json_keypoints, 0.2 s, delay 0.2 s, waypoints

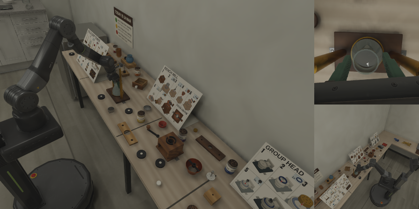R 681 73 105, 28 -1 -96, -4 -100 0, 62. Base. Camera 3 -1037 982, 55 54 -64, 73 -68 7
{"arm": {"points": [647.4, 74.6, 220.3, 682.4, 114.4, 105.0, 679.2, 32.1, 105.0]}, "base": [0.0, 0.0, 0.000]}

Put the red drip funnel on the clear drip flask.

{"arm": {"points": [614.1, 76.2, 251.7, 649.2, 115.4, 136.3, 645.3, 33.1, 136.5]}, "base": [0.0, 0.7, 0.000]}
